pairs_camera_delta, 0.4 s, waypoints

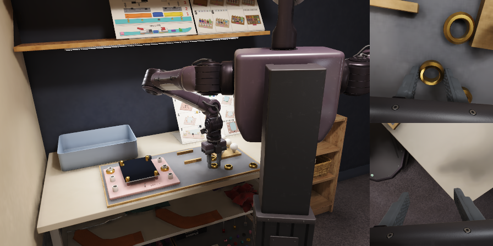R 506 67 1342, 4 94 34, 28 -33 90, 69. L 139 198 1369, 4 94 34, 91 -18 37, 38. Base. Camera 1459, -4 -94 -34

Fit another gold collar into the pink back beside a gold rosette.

R: position x=+0 y=+0 z=+0 | L: position x=-26 y=-2 z=-15 rotation rx=-0.2 ry=-2.3 rz=-0.8 grip=-10 | base forward=+0 left=+0 turn_left=+0.0
